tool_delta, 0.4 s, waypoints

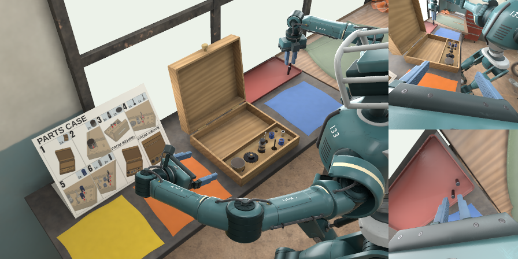R 383 1033 1494, 1 100 0, 98 -1 20, 21. L -26 927 801, 71 37 60, 65 0 -76, 110. Base. Camera 1907, -3 69 72, 100 5 0

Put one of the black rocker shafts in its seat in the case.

R499500526500500500500 L500500500 B500500500
